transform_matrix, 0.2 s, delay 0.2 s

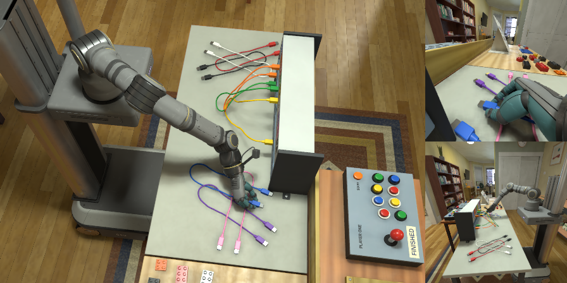R 561 -281 12, 64 -14 -76, -20 -98 0, 4, tips 13 27 104, 13 50 106, 6 37 59. Base. Camera 491 -824 1262, -6 51 -86, 99 12 0
matrix: 0.743 -0.205 0.637 0.561 -0.154 -0.979 -0.135 -0.281 0.651 0.003 -0.759 0.012; gripper: 0.004; thumb: 0.013 0.027 0.104; index: 0.013 0.050 0.106; middle: 0.006 0.037 0.059
base: 0.000 0.000 0.000

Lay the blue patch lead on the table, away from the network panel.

matrix: 0.743 -0.205 0.637 0.561 -0.154 -0.979 -0.135 -0.281 0.651 0.003 -0.759 0.041; gripper: 0.000; thumb: 0.013 0.033 0.103; index: 0.014 0.044 0.103; middle: 0.006 0.037 0.056
